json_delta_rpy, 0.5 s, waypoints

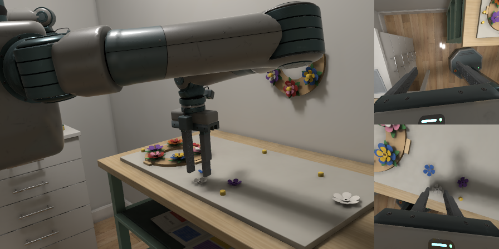R 429 -216 55, 0 0 -100, 9 -100 0, 46. L 353 474 274, 0 0 -100, 0 -100 0, 128. Base. Camera -174 -881 401, 64 73 -23, 74 -67 -9

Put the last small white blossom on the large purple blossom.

{"right": {"position": {"x": -0.5, "y": -1.0, "z": -25.2}, "rotation": {"roll": -0.1, "pitch": 0.0, "yaw": -0.8}}, "left": {"position": {"x": 0.0, "y": 0.5, "z": -0.2}, "rotation": {"roll": 0.1, "pitch": 0.0, "yaw": 0.0}}, "base": {"forward": 0.0, "left": 0.1, "turn_left": 0.0}}
